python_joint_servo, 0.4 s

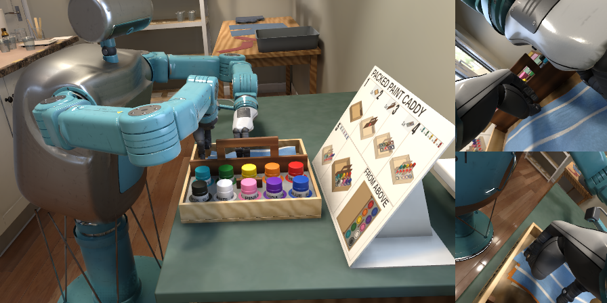R joints 114 34 -92 125 102 -61 -8, 383 -38 46, -2 -17 -99, -14 98 -17, 0, tips 21 44 81, 17 48 124, 6 43 75. L joints 99 28 -85 107 87 -37 -5, 498 -72 57, 5 -32 -95, -14 94 -33, 8, tips 15 -35 124, 21 -57 125, 4 -57 126. Torso joints 136. Base. Camera 654 -983 518, -19 89 -42, 98 18 -7
right.servo_j([1.993, 0.587, -1.609, 2.176, 1.774, -1.069, -0.138])
right.gripper.move(0.000)
right.move_thumb(0.021, 0.044, 0.081)
right.move_index(0.017, 0.048, 0.124)
right.move_middle(0.006, 0.043, 0.075)
left.servo_j([1.733, 0.489, -1.481, 1.868, 1.523, -0.653, -0.088])
left.gripper.move(0.008)
left.move_thumb(0.015, -0.035, 0.124)
left.move_index(0.021, -0.057, 0.125)
left.move_middle(0.004, -0.057, 0.126)
torso.move(0.136)
base.move(0.000, 0.000, 0.000)

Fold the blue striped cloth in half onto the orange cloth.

right.servo_j([1.975, 0.594, -1.623, 2.189, 1.750, -1.056, -0.123])
right.move_thumb(0.021, 0.044, 0.080)
right.move_index(0.017, 0.047, 0.125)
left.servo_j([1.685, 0.500, -1.498, 1.933, 1.406, -0.590, 0.000])
left.gripper.move(0.000)
left.move_thumb(0.016, -0.041, 0.124)
left.move_index(0.021, -0.051, 0.125)
left.move_middle(0.004, -0.051, 0.126)
